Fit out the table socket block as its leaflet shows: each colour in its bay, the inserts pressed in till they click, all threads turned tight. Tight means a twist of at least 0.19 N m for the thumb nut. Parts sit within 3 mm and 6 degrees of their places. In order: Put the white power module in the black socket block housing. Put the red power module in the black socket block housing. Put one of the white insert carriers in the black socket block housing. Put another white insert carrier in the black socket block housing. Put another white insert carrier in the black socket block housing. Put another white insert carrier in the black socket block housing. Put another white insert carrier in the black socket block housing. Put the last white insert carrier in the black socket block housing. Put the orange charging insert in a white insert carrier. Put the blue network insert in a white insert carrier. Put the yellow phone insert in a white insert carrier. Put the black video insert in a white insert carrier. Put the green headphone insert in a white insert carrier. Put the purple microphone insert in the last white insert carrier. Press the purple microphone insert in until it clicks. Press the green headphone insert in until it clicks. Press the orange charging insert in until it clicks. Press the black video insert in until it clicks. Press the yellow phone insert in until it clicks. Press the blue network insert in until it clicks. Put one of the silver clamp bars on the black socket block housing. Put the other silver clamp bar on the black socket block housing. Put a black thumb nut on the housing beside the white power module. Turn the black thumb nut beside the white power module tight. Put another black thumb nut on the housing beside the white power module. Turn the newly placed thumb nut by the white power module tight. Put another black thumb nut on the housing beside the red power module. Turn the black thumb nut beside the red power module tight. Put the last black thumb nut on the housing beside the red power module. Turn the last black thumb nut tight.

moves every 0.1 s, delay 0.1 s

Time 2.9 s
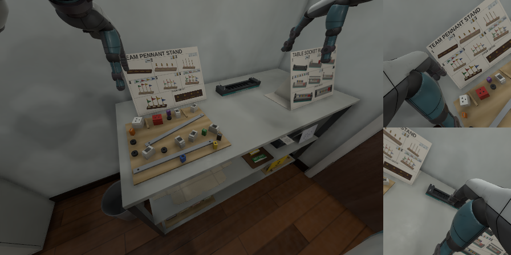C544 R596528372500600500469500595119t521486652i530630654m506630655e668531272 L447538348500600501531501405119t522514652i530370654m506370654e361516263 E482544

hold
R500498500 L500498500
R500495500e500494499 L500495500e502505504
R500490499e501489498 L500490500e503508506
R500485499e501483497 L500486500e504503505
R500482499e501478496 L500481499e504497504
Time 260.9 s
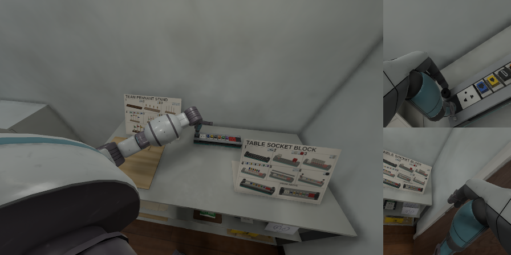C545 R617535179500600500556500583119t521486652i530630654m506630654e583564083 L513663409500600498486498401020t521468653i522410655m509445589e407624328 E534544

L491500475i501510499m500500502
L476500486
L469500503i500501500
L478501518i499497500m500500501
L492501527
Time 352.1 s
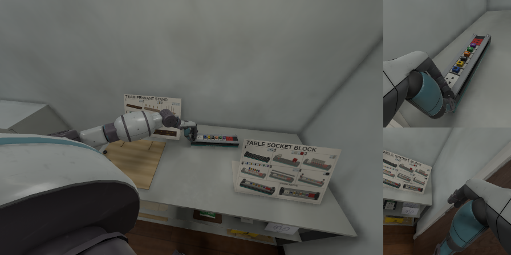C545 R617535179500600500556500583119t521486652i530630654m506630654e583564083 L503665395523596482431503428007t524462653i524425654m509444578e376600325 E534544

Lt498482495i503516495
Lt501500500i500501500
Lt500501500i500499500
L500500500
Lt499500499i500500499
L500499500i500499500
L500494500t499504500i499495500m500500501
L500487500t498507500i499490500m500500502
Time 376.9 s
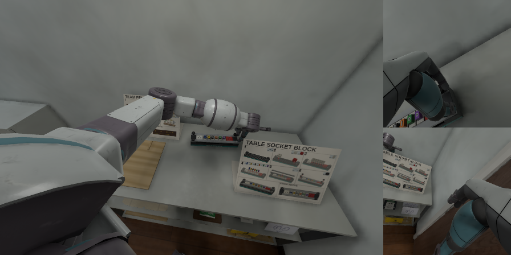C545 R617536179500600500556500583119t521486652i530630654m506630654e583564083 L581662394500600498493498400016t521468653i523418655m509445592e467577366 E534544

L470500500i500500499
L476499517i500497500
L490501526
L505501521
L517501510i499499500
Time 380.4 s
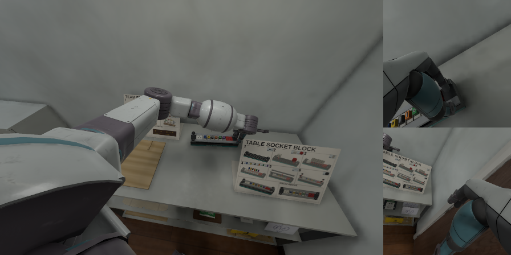C544 R617535179500600500556500583119t521486652i530630654m506630654e583564083 L575662393500600498493498400016t521468653i523419654m509445592e461577367 E534544

L490501526i500497500
L506501521
L517499511
L520499502
L519499497
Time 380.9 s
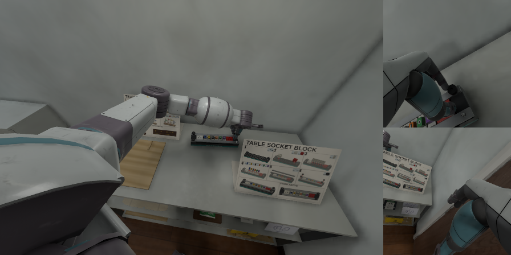C545 R617535179500600500556500583119t521486652i530630654m506630654e583564083 L577662402500600497493497400019t521468653i522413655m509445592e463576367 E534544

L518500491
L515500484i501506500e514500498
L505500476i501508499e504499499
L493500474i500509499e493501501
L478501485i500507499e480500503
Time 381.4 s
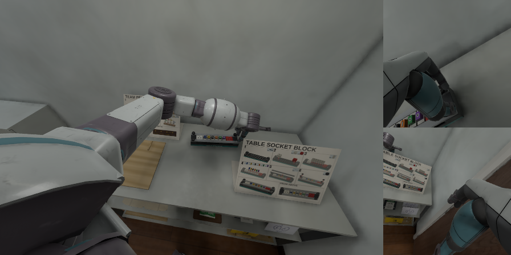C545 R617536179500600500556500583119t521486652i530630654m506630654e583564083 L581662393500600498492498400016t521468653i523417655m509445592e466577366 E534544

L469500501i499500500e472498504
L476499518i500498500e478495503
L490501525i500497500
L506501521
L517500511
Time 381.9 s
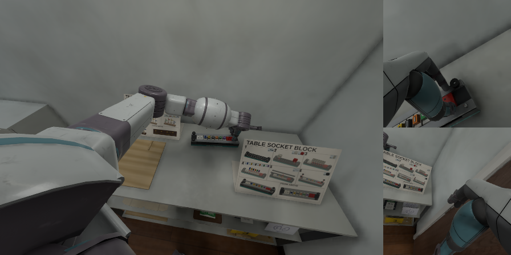C545 R617535179501600500556500583119t521486652i530630654m506630654e583564083 L573662400500600497493497400017t521468653i523417654m509445592e460576367 E534544

L520500503
L519499497i500501500
L518500490
L515501484i501506500e513500498
L505501477i501508499
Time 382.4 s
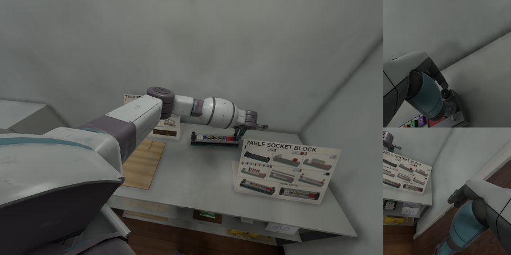C545 R617535179500600500556500583119t521486652i530630654m506630654e583564083 L582662400500600497493497400020t521468653i522410655m509445592e467577366 E534544

L492500475i501509499
L477500485
L470499501i500499500
L476500517e480494503
L490502525e493494502
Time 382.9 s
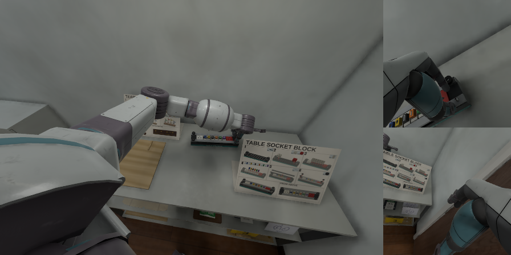C544 R617535179500600500556500583119t521486652i530630654m506630654e583564083 L574662394500600498492498400016t521468653i523418655m509445592e461577367 E534544

L506500521e507497500
L516501510e516501499
L520499503
L520499498
L518500491
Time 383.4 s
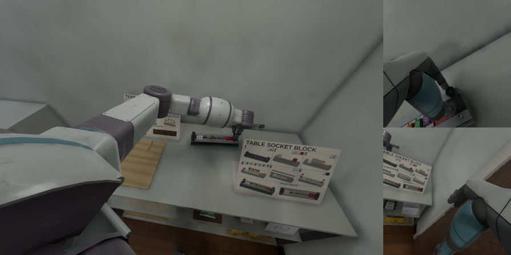C545 R617535179500600500556500583119t521486652i530630654m506630654e583564083 L579662402500600497493497400019t521468653i522412655m509445592e465576367 E534544

L515501484i501506499
L505501476
L493500474i500508499e493500501
L478500486i500504500e480496503
L470499502i500499500e473495504
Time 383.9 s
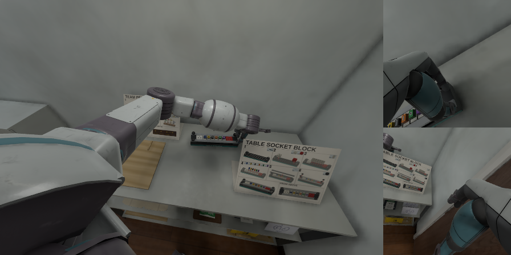C545 R617535179500600500556500583119t521486652i530630654m506630654e583564083 L580662392500600498492498400016t521468653i523418654m509445592e466577366 E534544

L476501516e478496503
L490501525
L506499522
L516500511
L519500502
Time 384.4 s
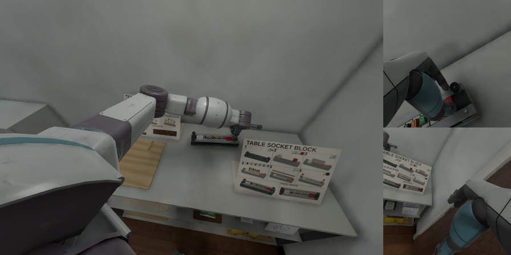C545 R617535179500600500556500583119t521486652i530630654m506630654e583564083 L574662401500600497492497400017t521468653i523416654m509445592e460576367 E534544

L519500497
L519501491
L515502484i501505500e514501498
L506502476e504500500
L493501475i500507499e493501501
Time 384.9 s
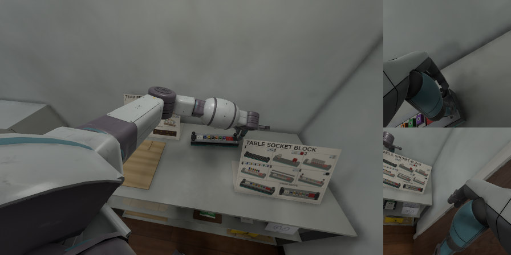C545 R617535179500600500556500583119t521486652i530630654m506630654e583564083 L582662396500600498493498400017t521468653i523415655m509445592e468576366 E534544

L478501485e479500503
L470498502i499500500e472496503
L476500517i500498500e479496502
L490500526e492496502
L505502521i500499500
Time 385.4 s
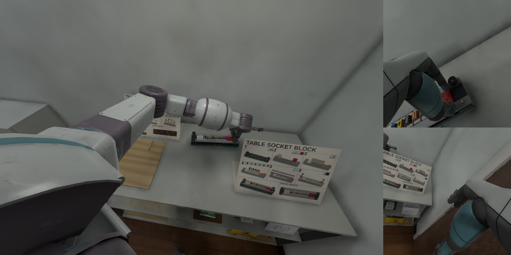C545 R617535179501600500556500583119t521486652i530630654m506630654e584564083 L573662399500600498493498400017t521468653i523417655m509445592e459575368 E534544

L517501511
L522498504
L521499500
L516500500i501504500
L511501502
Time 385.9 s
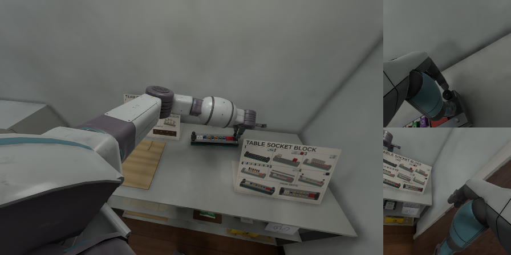C545 R617535179500600500556500583119t521486652i530630654m506630654e583564083 L581662402500600497493497400018t521468653i523414655m509445592e467576366 E534544

L506501503i500503500
Li500501500
Li499500500
Li500499500
L498500500501500500500
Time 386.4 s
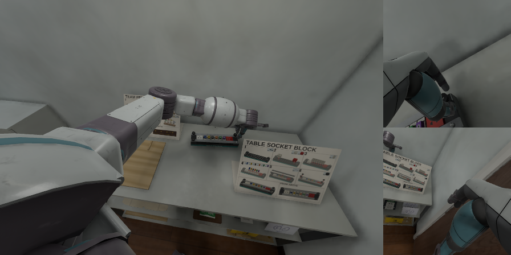C545 R617535179500600500556500583119t521486652i530630654m506630654e583564083 L582662403500600497492497400017t521468653i523417655m509445592e469577366 E534544

L492500502503500500500
L486501505504500499500e487497502
L488504505503499499500
L495506502502497500500
hold
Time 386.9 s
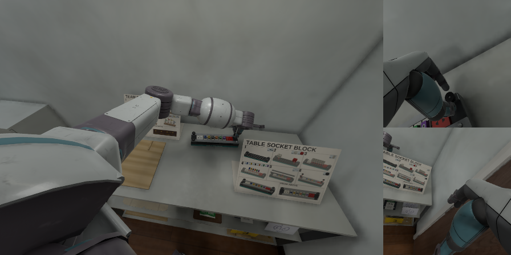C545 R617535179500600500556500583119t521486652i530630654m506630654e583564083 L578663405501600502494502400017t521468653i523416655m509445592e465576367 E534544

L501502500
hold
hold
hold
hold
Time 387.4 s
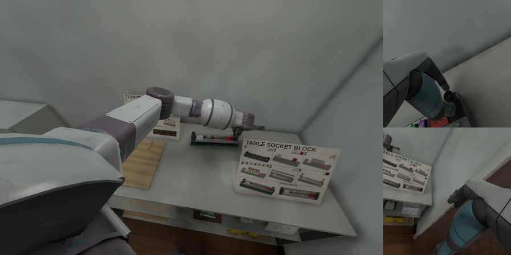C545 R617535179500600500556500583119t521486652i530630654m506630654e583564083 L578664405501600503495503400017t521468653i523416655m509445592e466577366 E534544

Lt500496500i500505500
Lt500495500i500506500
L500500500499500500500t500495500i501506500
Lt500495500i501506500
L500500500t500499500i500502500
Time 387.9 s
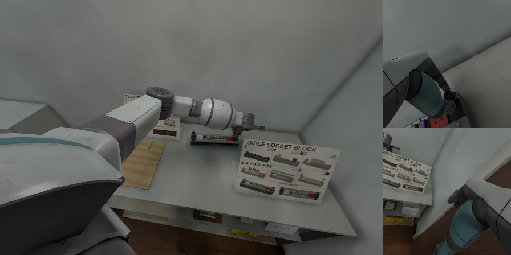C545 R617535179500600500556500583119t521486652i530630654m506630654e583564083 L578664405501600502495502400010t522464653i524422655m509445592e466577366 E534544

Lt501488497i502513496m500501499
Lt502476491i504525490m500501496
Lt503466487i506534485
Lt504467487m500500496
L500499499500501500500t504467487m500500496
L500499500500504500500i505533485m500500496
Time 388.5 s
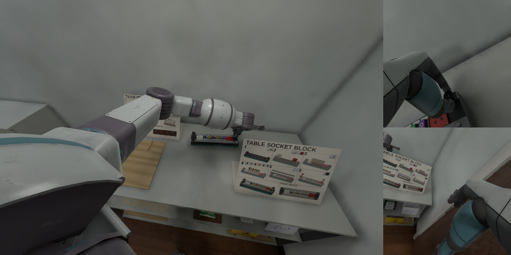C545 R617535179500600500556500583119t521486652i530630654m506630654e583564083 L578665405500600502495502400005t521461653i525424655m509446588e466577366 E534544

L500499500500506500500m500500496
L500499500500508500500
L500499500500510500500t504467487m500500496
L500499500500512500500
L500499500500513500500e489493503
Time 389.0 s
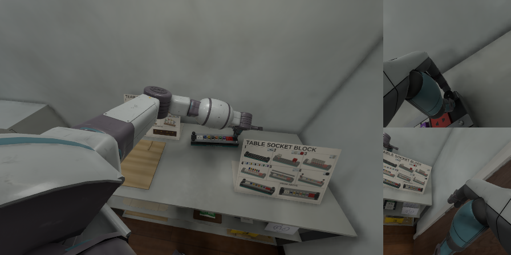C545 R617535179500600500556500583119t521486652i530630654m506630654e583564083 L578664405500600502481502402005t522461653i524424655m509446581e462576367 E534544

L501499500500513499500m500499498
L501499500499513499500
L500499500499513500500
L501499500500513500500
L501499500500512499500
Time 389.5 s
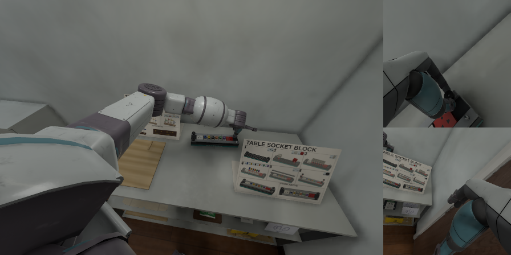C545 R617535179500600500556500583119t521486652i530630654m506630654e583564083 L578664405500600502460502408006t523461653i524424655m509445579e457574368 E534544

L501499500500511499500e492494502
L501499500500509500500
L501499500499507500500
L501499500499506499500
L501499500500505499500
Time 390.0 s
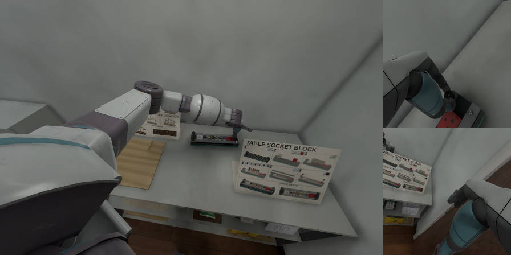C545 R617535179500600500556500583119t521486652i530630654m506630654e583564083 L578664405501600502443502418006t524461653i524425655m509445579e454572369 E534544

L501499500500503500500
hold
hold
L501499499500503500500
L501499499500505500500
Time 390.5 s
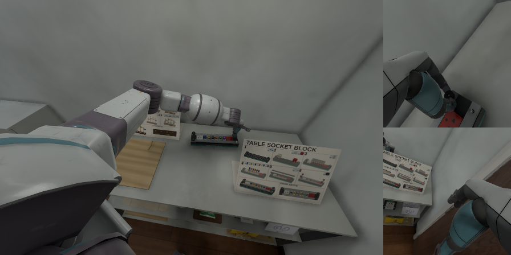C545 R617535179500600500556500583119t521486652i530630654m506630654e583564083 L578664405501600502440502420006t525461653i524425655m509445579e453571369 E534544

L501499500500507499500t499467487
L501499500499509499500
L501499500499510500500
L501499499500509500500
L501499499500508500500e499493501
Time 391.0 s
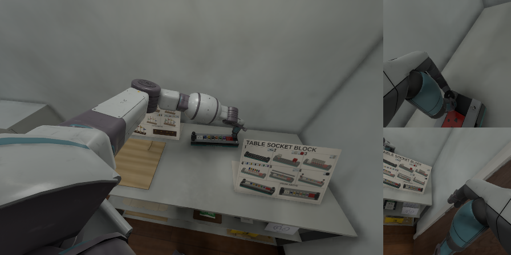C545 R617535179500600500556500583119t521486652i530630654m506630654e583564083 L578664405501600502429502430006t525461653i524425655m509445579e452570369 E534544

L501499499500506500500
L501499499500505500500
L501499499499504500500
L501499499499503500500
Lt496467487
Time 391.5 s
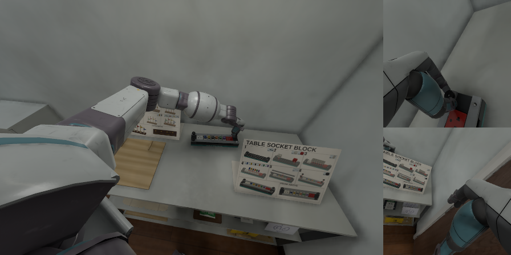C545 R617535179500600500556500583119t521486652i530630654m506630654e583564083 L578664405501600502423502436006t527461653i524425655m509445579e452568369 E534544

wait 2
Lt497483495i503518494
L501499499500500500500t501500500i500501500
Lt500501500i500499500
L500500499
Lt500500499i500500499
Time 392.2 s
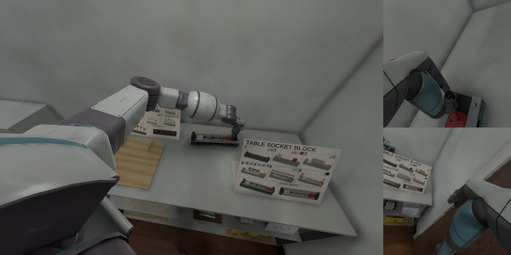C545 R617535179500600500556500583119t521486652i530630654m506630654e583564083 L579664405501600502423502436010t527464654i523423655m509445579e452568369 E534544

L499499500i500499500
L500490500t500504500i500496500m500500501
L500481500500501500500t497508500i499491500m500502504
L500480500t496506500m500501509
L499485500t496503500i499496500e497490502
L500491500m500500508e499492502
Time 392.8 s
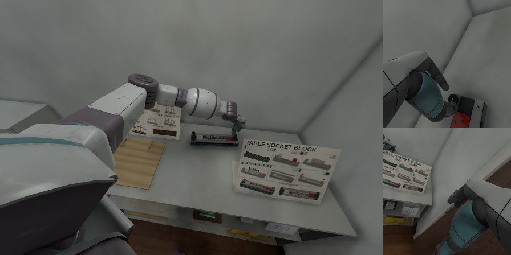C545 R617535179500600500556500583119t521486652i530630654m506630654e583564083 L579658405501600502422502437019t524470653i523414655m509446584e450565370 E534544

Lt498500500m500500503
Lm500500503
L500499501m500499502
hold
Lm500499502
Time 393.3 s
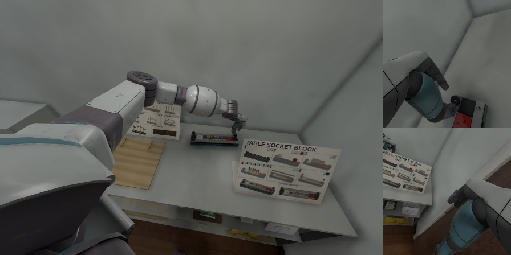C545 R617535179500600500556500583119t521486652i530630654m506630654e583564083 L578656405501600502422502437021t521471653i522413655m509446592e450563370 E534544

Le498507498
Le494519496
L500501500e492528494
Le492531493
Le493530492
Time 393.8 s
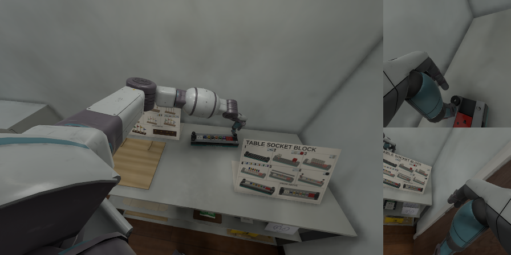C545 R617535179500600500556500583119t521486652i530630654m506630654e583564083 L578656405501600502422502437021t521471653i522413655m509445593e448570369 E534544

Le494530490
Le496531489
L501500499e497531489
Le498531488
Le499531487
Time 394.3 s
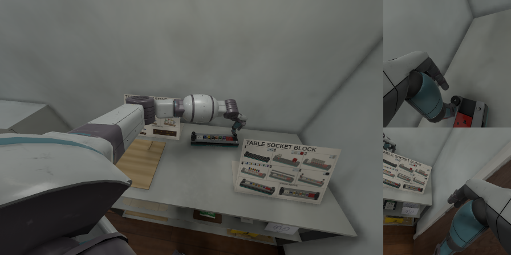C545 R617535179500600500556500583119t521486652i530630654m506630654e583564083 L578656405501600502422502437021t521471653i522413655m509445593e445590362 E534544

Le501530486
Le503530484
Le504530483
Le506530483
Le508530482
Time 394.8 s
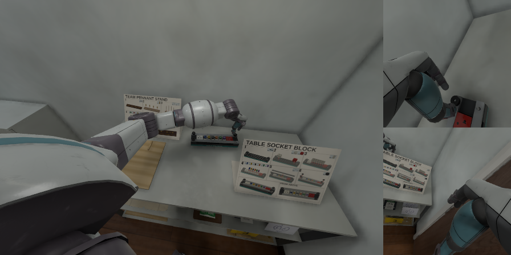C545 R617535179500600500556500583119t521486652i530630654m506630654e583564083 L578655405502600502423502437021t521471653i522413655m509445593e447606354 E534544

Le509529481
Le511528480
Le513529478
L501500499e515527477
Le517526477
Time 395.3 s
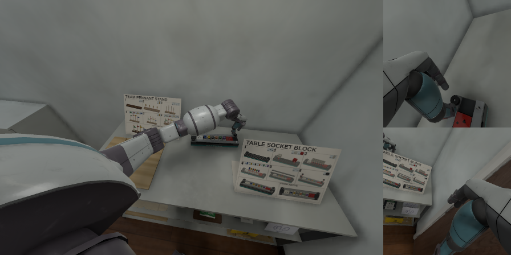C545 R617535179500600500556500583119t521486652i530630654m506630654e583564083 L578655405502600502423502437021t521471653i522413655m509445593e451619345 E534544

Le513518483
hold
hold
L500501500500500500500
hold
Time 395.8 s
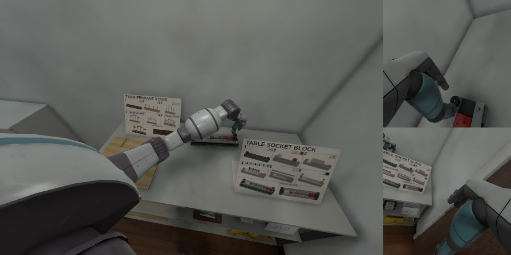C545 R617535179500600500556500583119t521486652i530630654m506630654e583564083 L578655405501600502423502437021t521471653i522413655m509445593e456626338 E534544

L500500500
L492500498500501500500
L480501495500503500500
L466501493500506500500
L456500492500508500500
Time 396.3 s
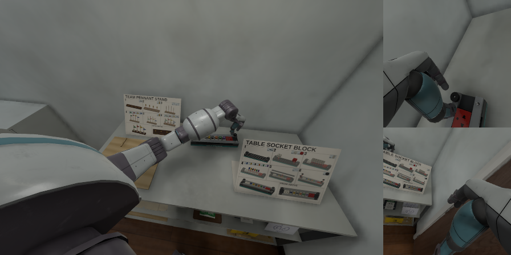C545 R617535179500600500556500583119t521486652i530630654m506630654e583564083 L572656404501600502421503439021t521471653i522413655m509445593e447627338 E534544

L448499491499509500500
L442500489499509500500
L438500488499510500500
L437500488499511500500
L437499488498511500500
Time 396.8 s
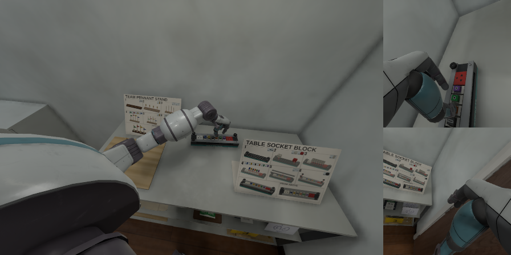C545 R617535179500600500556500583119t521486652i530630654m506630654e583564083 L546656398501600503412503452021t521471653i522413655m509445593e422624335 E534544

L437500488498511500500
L437500489499510500500
L437500488499510500500
L437500488498511500500
L437500488498511500500
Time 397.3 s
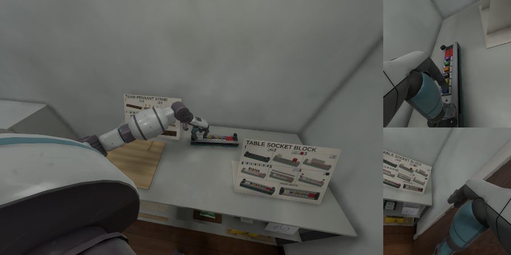C545 R617535179500600500556500583119t521486652i530630654m506630654e583564083 L512656391502600503404503471021t521471653i522413655m509445593e388610328 E534544

L439500489499510500500
L443500490499509501500
L449500491499508501500e467458488
L460500493499506500500
L469500495499505500500e482466495
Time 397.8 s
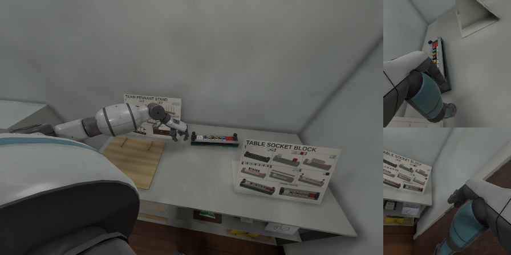C545 R617535179500600500556500583119t521486652i530630654m506630654e583564083 L481656385502600502401502488021t521471653i522413655m509445593e363586320 E534544

L472499496499505500500e486461500
L473500495499505501500e488472496
L472501494499505501500e489497485
L469500494499505500500e489519473
L466500493500505500500e489525468
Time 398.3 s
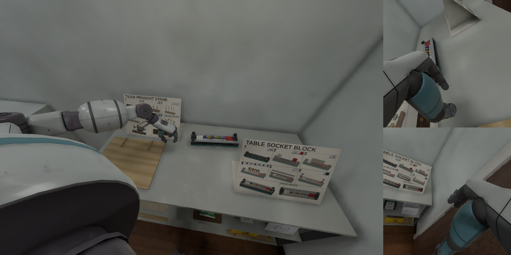C545 R617535179500600500556500583119t521486652i530630654m506630654e583564083 L463656382502600501400502499021t521471653i522413655m509445593e353575312 E534544

L465500493500505501500e490520470
L457501492499507501500
L446500491499509501500
L439501488499510501500
L437500487500511501500
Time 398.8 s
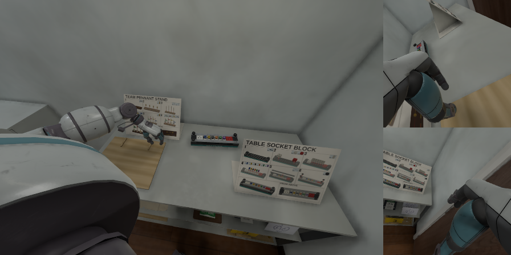C545 R617535179500600500556500583119t521486652i530630654m506630654e583564083 L439656377502600501401502513021t521471653i522413655m509445593e347585292 E534544

L437500487500511501500e491502472
L437501488499510502500e492498477
L438501488499510502500e493496481
L438500488499511502500
L437501487499511502500
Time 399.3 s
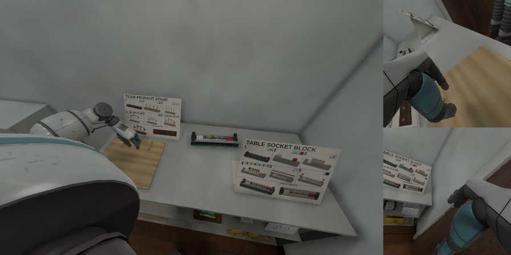C545 R617535179500600500556500583119t521486652i530630654m506630654e583564083 L405656370503600502405502532021t521471653i522413655m509445593e343586278 E534544

L437500488499510501500
L437501487499510501500e495491493
L438501488499511502500
L441505489499510502500
L446510489499509502500
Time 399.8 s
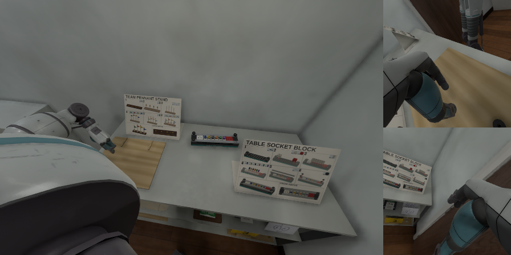C545 R618536180500600500556500583119t521486652i530630654m506630654e583564083 L375656364503600502413502548021t521471653i522413655m509445593e341583273 E534544

L458516491499507502500
L471521494499505502500
L484520497e501500506
L494516499e500498505
L499509499e500499502
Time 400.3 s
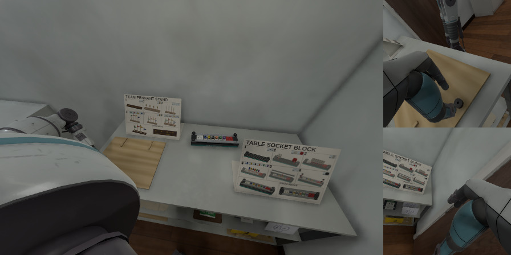C545 R617535179500600500556500583119t521486652i530630654m506630654e583564083 L354665360502600500418502558021t521471653i522413655m509445593e341582274 E534544

hold
hold
L499502499
L500501500
L500506500
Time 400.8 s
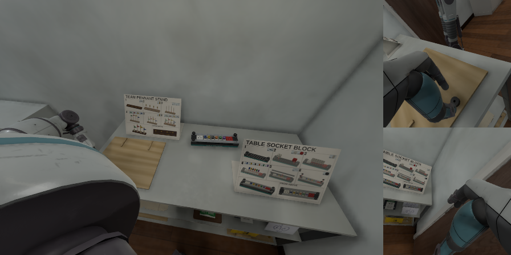C544 R617536179500600500556500583119t521486652i530630654m506630654e583564083 L354667360501600500418501558021t521471653i522413655m509445593e341582274 E534544

L499512499
L499516499
L499516500
L500514500
L500510500
